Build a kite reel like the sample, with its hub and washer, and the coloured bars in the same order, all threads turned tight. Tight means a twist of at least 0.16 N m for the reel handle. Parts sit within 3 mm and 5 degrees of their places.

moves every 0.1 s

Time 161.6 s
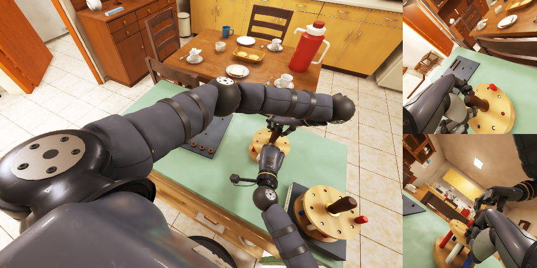C553 R559647336526567569524426563000t521544580i518548625m506544575r490540566l477539560e566630210 L570630347498600499566501425024t515473624i524434625m506434625r490458556l478458551e508571326 E539552

Ri499500500 L500500499501511499500t502483495i499510497m500507497r500499499
L500500500501524498500t502482495i499511497m500508497
L499500500500537498500
L499500500500547499500i498511497e462488527
L500500500500552500500
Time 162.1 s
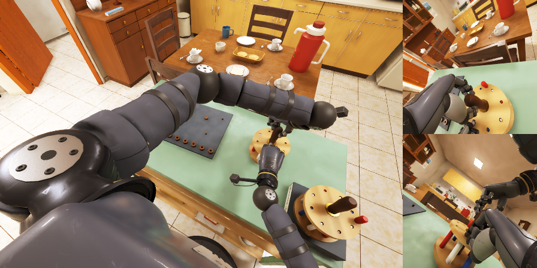C553 R559647336526567569524426563000t521544580i517548625m506544575r490540566l477539560e566630210 L570630347500600500510500400024t515473624i524434625m506434625r490457556l478458550e496569336 E539552

L500500500499553500500
L500500500499553500500e456489520
L500500500500553500500
L500500499500553500500
L499500499499551500500e471490508
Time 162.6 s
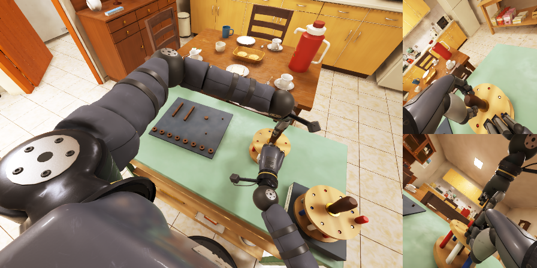C553 R559646336526567569524426563000t521544580i517548624m506544575r490540566l477539560e566630210 L570630346499600500421499438024t516473624i524434625m506434625r490457556l478458550e475563345 E539552

L499500500499544499500e480484506
Re501500500 L500500501499536499500
L500500501499532500500
L501500501500531500500
L500500501500531500500
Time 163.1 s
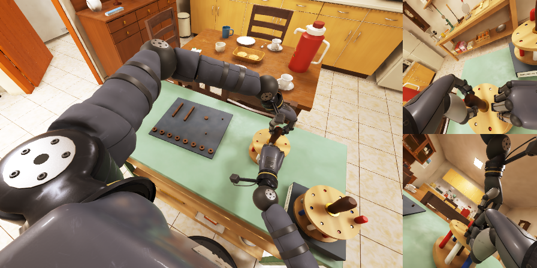C553 R559647336526567570523426563000t521544580i517548625m506544575r490540566l477539560e566630210 L570630346499600500400499500024t516473624i524434625m506435625r490457556l478458550e469559347 E539552

L501500501500531500500e503521497
L501500501500533500500e508532494
L501500501500538500500e517539489
L500500501499542500500e529531486
Ri500499500 L500500500499538500500
